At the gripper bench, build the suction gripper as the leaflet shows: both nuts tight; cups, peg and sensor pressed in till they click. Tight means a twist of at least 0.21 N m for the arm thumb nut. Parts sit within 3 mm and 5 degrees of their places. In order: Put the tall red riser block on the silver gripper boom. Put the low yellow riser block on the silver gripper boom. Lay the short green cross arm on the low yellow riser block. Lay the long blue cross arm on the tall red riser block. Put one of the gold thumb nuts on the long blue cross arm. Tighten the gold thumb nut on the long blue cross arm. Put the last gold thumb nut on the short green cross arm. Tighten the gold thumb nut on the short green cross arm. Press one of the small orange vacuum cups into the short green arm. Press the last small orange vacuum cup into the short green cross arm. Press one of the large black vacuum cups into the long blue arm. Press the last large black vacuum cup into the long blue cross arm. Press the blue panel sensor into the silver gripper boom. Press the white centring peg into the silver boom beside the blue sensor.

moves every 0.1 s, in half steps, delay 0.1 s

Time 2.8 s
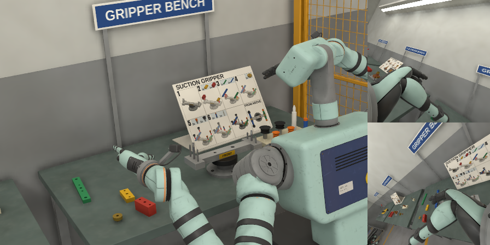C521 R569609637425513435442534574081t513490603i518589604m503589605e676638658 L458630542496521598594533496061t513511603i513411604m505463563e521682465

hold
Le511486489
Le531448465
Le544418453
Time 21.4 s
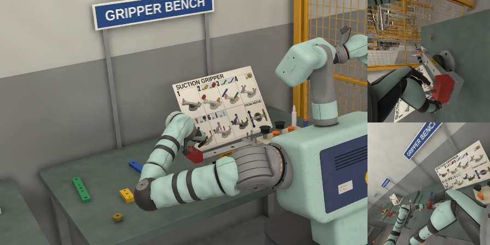C521 R596609651425512435442534574081t513490603i518589604m503589605e691651647 L493676649470578556413502451030t512490604i512431605m505463557e463666549

L406494457m500501504
L404506458503502500500e497504447
R500498497 L405516460502502503500e501514453
L412530462502502503500m500500501
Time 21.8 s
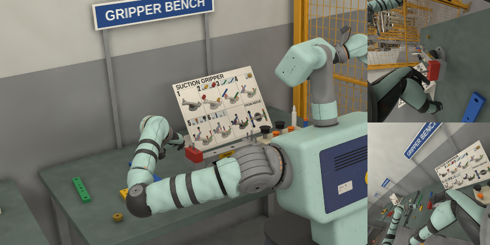C521 R596609651425512435442534574081t513490603i518589604m503589605e691651647 L475675640471577557412502453031t512491604i512430605m505464561e461666538

L416546464501502502500
L420556466500502503500
L423560466501502504500
L427558468
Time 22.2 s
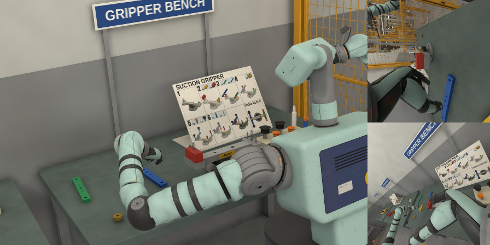C521 R596609651425512435442534574081t513490603i518589604m503589605e691651647 L456685632472576559410501455031t512491604i512430605m505464562e463670531

L433554469501500502500
L447542475
L464530483500502503500
L480514490
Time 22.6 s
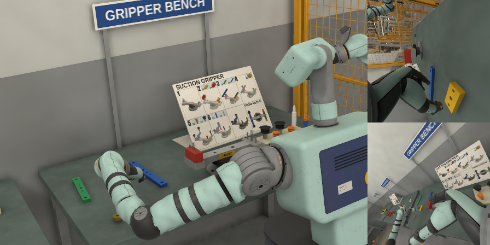C521 R596609651425513435442534574081t513490603i518589604m503589605e691651647 L441697626472575560410501457031t512491604i512430605m505464562e465675529

hold
hold
hold
hold
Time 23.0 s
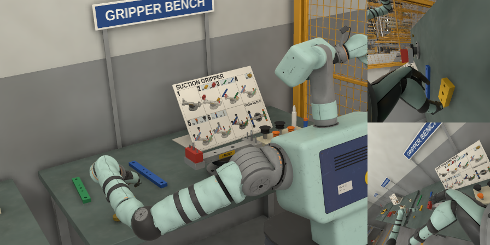C521 R596609651425513435442534574081t513490603i518589604m503589605e691651647 L439699625472574561410500457031t512491604i512430605m505464562e465676529

hold
R502496496
hold
R503496498
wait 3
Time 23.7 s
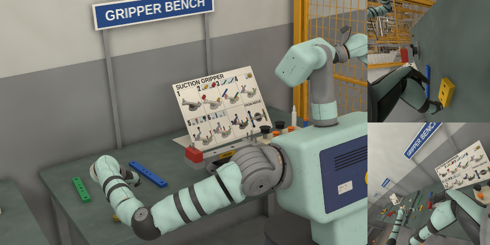C521 R596609650425513435442534574081t513490603i518589604m503589605e691651647 L439699625472574560410500457031t512491604i512430605m505464562e465676529

L495520509
L492540519
L493540521
L495530517
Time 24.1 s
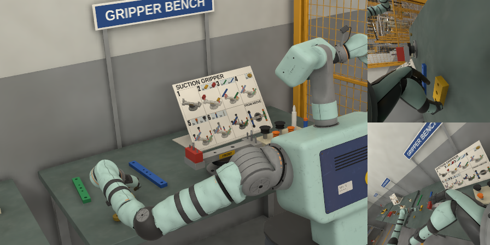C521 R596609650425513435442534574081t513490603i518589604m503589605e691651647 L437705628472575560410501457031t512491604i512430605m505464562e466678532

L498516507
L500502500
hold
hold
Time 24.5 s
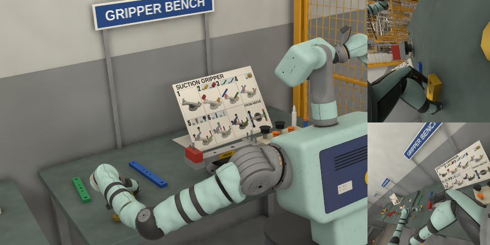C521 R596609650425513435442534574081t513490603i518589604m503589605e691651647 L437709630472574560410500457031t512491604i512430605m505464562e467680536

hold
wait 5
L502496499500502500500t500497500i500502500
L502494499t500492500i500508500
Lt500488500i500512500
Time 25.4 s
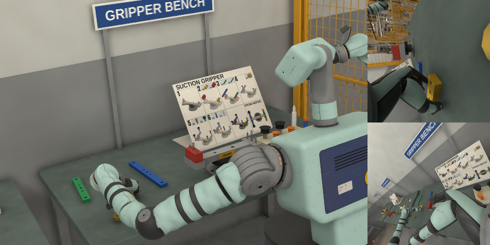C521 R596609650425513435442534574081t513490603i518589604m503589605e691651647 L437709630472575560409500458031t512490604i512431605m505464562e467680536

Lt500489500i500512500
L502496499t501490500i501511500
Lt501500499i501503499
Lt501495499i502508498m500500499
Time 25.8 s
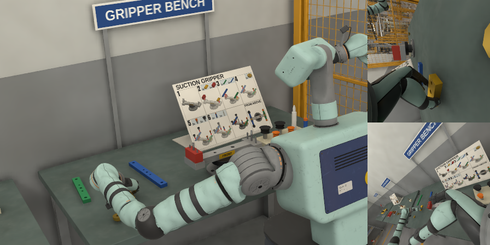C521 R596609650425513435442534574081t513490603i518589604m503589605e691651647 L437708630472575561409500458017t512481605i512441606m505464562e467680536

Lt501489497i502513496m500500497
Lt501486497
Lt500485496i501514496m500500497
Lt501485497m500500497
hold
L502492499t501486497m500500497
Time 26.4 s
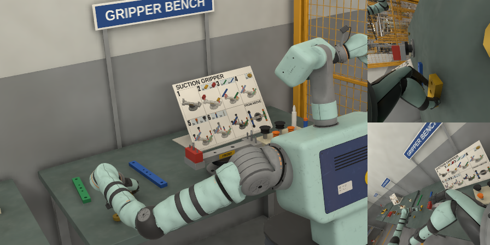C521 R596609650425513435442534574081t513490603i518589604m503589605e691651647 L437708630472575561409500458016t513481604i512442605m505464558e467680536

L502474499
L503452500
L516434510m500500498
L535426526
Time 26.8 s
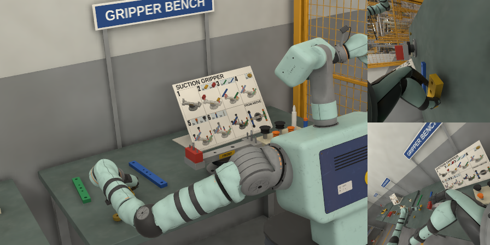C521 R596609650425513435442534574081t513490603i518589604m503589605e691651647 L437703630472574561409500458016t513481604i512442605m505464555e466678536

R503498498 L554434544
L568448558500498500500m500499499
L574452562
L575452560
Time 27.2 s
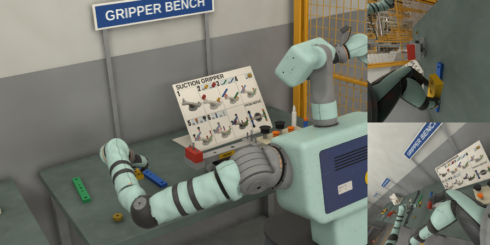C521 R596609650425513435442534574081t513490603i518589604m503589605e691651647 L448690640471575560410500457016t513481604i512442605m505463554e464673540

L575452560501498502500
L575454560
L575454560
L575452560502500499500
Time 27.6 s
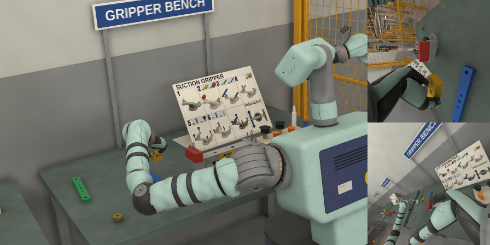C521 R596609650425513435442534574081t513490603i518589604m503589605e691651647 L464680654470575559410499456017t513481604i512442605m505463553e464669552

L574452562502498499500
L575454560500498500500
L582462553500498500500
L590474544
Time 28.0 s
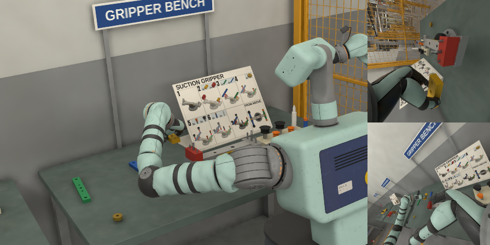C521 R596609650425513435442534574081t513490603i518589604m503589605e691651647 L481670669469575559411499455017t513481604i512442605m505463553e468664567

L596490532
L600502521501498502500
L604506516
L604508516502498499500
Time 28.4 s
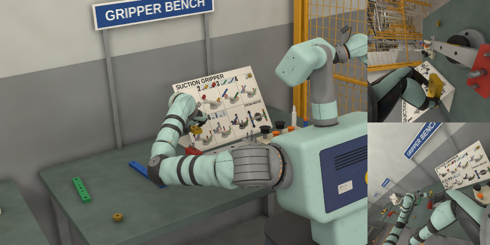C521 R596609651425512435442534574081t513490603i518589604m503589605e691651646 L502668677468575558412498453017t513481604i512442605m505463553e474662579

L604508516
L605508517500500500500
L604508516500498500500e557508550
L601508515e563510548
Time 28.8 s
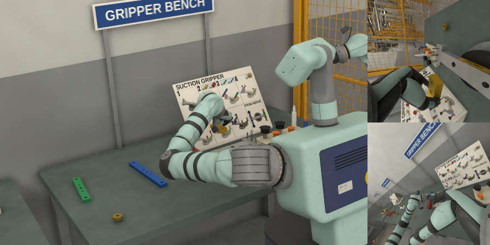C521 R596609651425512435442534574081t513490603i518589604m503589605e691651646 L525671682467575558412499452017t513481604i512442605m505463553e483663589

L598506515
L591506513500500500500
L571504510500498500500
L549502505
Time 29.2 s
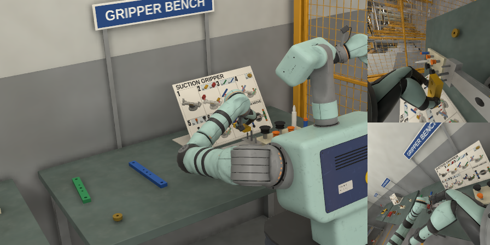C521 R597609651425512435442534574081t513490603i518589604m503589605e691651646 L547673686466575557413498451017t513481604i512442605m505463553e497664599

L526500500
Lt500485497
hold
hold
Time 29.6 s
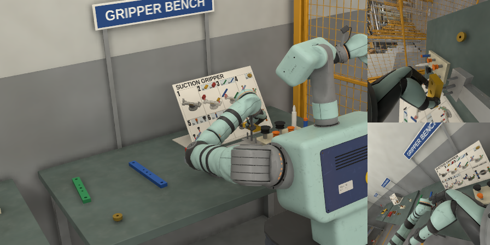C521 R597609651425512435442534574081t513490603i518589604m503589605e691651646 L554674687466575557413498450017t513481605i512442605m505463553e502663602

hold
hold
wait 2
L496496495
hold
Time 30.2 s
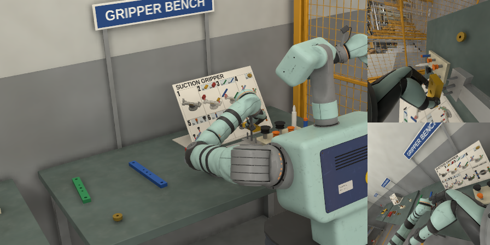C521 R597609651425512435442534574081t513490603i518589604m503589605e691651646 L554674687466575557413498450017t512481605i512442605m505463553e502663602

hold
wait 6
L500496497499500498500
L502498496496500498500
L502500496496500498500
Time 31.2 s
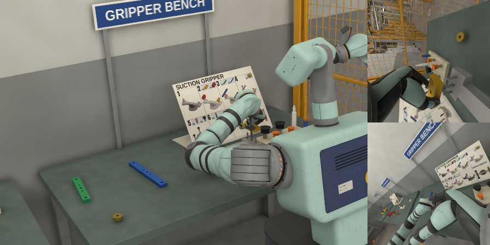C521 R597609651425512435442534574081t513490603i518589604m503589605e691651646 L554674687466575557413499450017t512481605i512442605m505463553e501663601

L500502497
L499502496
L499502496
L499502496
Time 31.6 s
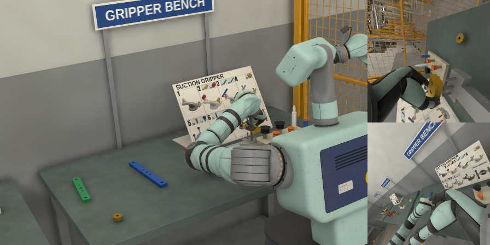C521 R597609651425512435442534574081t513490603i518589604m503589605e691651646 L554675687467577555413498450017t512481605i512442605m505463553e502664602

L500502497
L499504498
L499508498
L500508497
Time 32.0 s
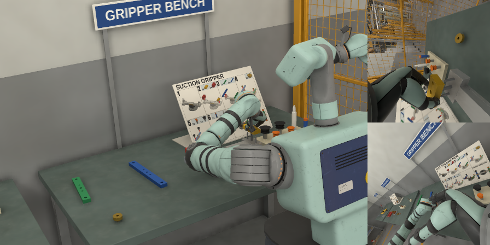C521 R597609650425512435442534574081t513490603i518589604m503589605e691651646 L554677687467577555413498450017t512481605i512442605m505463553e502664601

L499506496
L499506496
L499508496
L499508496
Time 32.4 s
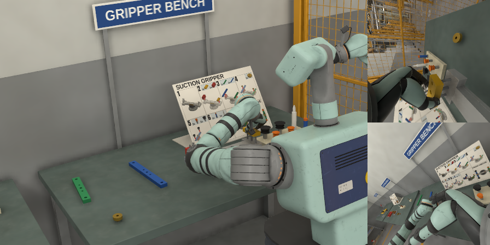C521 R597609651425512435442534574081t513490603i518589604m503589605e691651646 L554680687467577555413498450017t512481605i512442605m505463553e502666601

L500508497
L500510497
L499494498
L499492498t505486497i502513497
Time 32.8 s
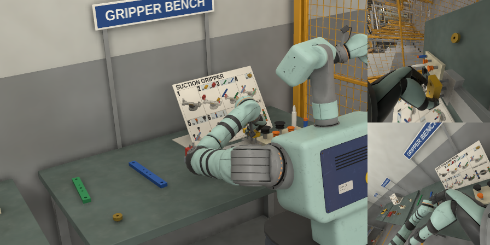C521 R597609650425512435442534574081t513490603i518589604m503589605e691651646 L554681687467576555413499450016t509481604i512442605m505463553e502667601

hold
hold
hold
hold
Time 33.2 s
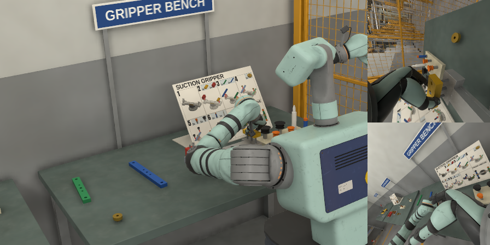C521 R597609651425512435442534574081t513490603i518589604m503589605e691651646 L554681687467577555413498450017t513481605i512442605m505463553e502667601

hold
L500496497498500501500
L499496496495500504500
L501496494497500505500
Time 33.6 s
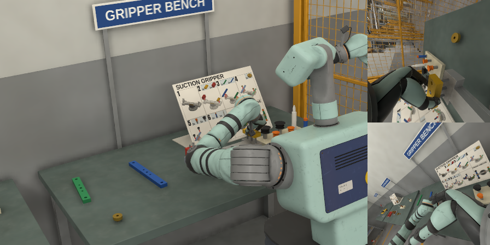C521 R597609651425512435442534574081t513490603i518589604m503589605e691651646 L554680687466577554413496450017t513481605i512442605m505463553e502666601

L501500494497500505500
L499502496
L499506496
L499508496
